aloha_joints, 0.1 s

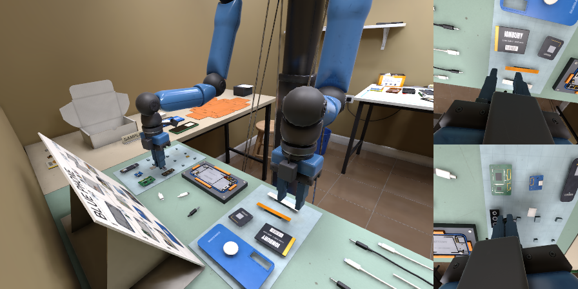R joints -4 15 82 0 -97 -9, 528 -188 848, 0 0 -100, 22 -98 0, 6. L joints 10 4 106 0 -110 -10, 451 282 902, 0 0 -100, 0 -100 0, 34. Torso joints 747. Base. Camera 834 442 1252, -61 -64 -46, -70 71 -6
[0.176, 0.076, 1.844, 0.000, -1.916, -0.176, 0.36, -0.062, 0.258, 1.434, -0.001, -1.689, -0.161, 0.06, 0.747, 0.000, 0.000, 0.000]

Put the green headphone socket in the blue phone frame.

[0.176, 0.076, 1.843, 0.000, -1.915, -0.175, 0.36, -0.109, 0.206, 1.516, -0.001, -1.720, 0.219, 0.06, 0.747, 0.000, 0.000, 0.000]
